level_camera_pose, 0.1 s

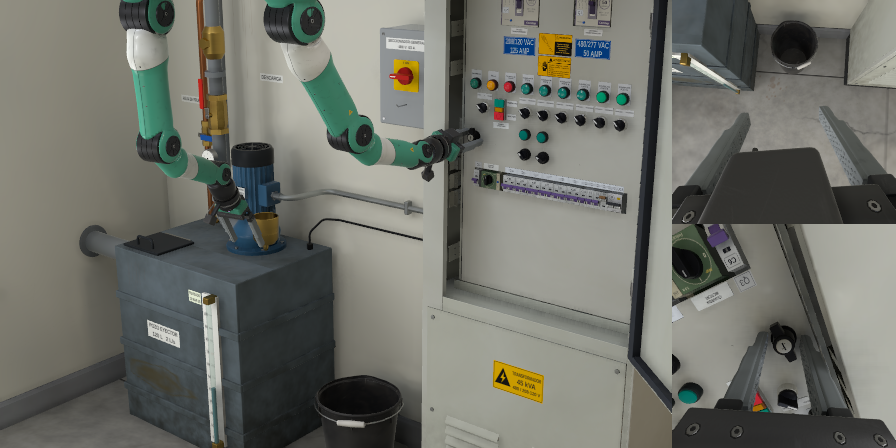R 339 563 2527, 64 0 76, -67 -47 57, 36. L -258 845 2574, 25 88 41, 85 0 -52, 80. Base. Camera 1769, -1 30 95, 100 2 0
R585641882564500576433453557036 L435711894525588541585500448080 B500500500

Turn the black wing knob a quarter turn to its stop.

R585641882564500577433453557044 L435711893
